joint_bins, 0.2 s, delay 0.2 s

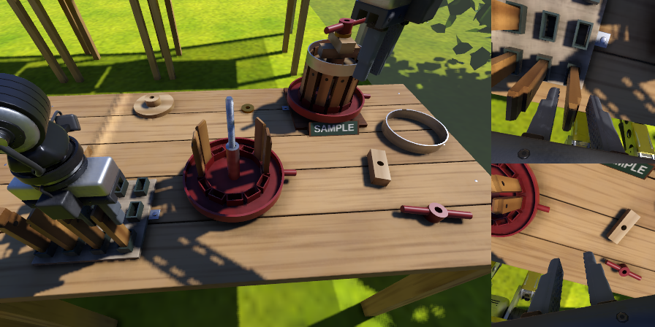R joints 109 45 -90 93 105 -103 19, 458 -219 288, 0 1 -100, 51 -86 -1, 25. L joints 101 63 -107 134 -92 81 71, 316 216 118, 0 0 -100, 1 -100 0, 32. Torso joints 417. Base. Head -3 49. Camera 118 -5 467, 65 -4 -76, -6 -100 0

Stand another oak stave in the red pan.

128 128 128 128 128 128 128 58 128 128 128 128 129 128 128 0 128 128 128 128 128 128
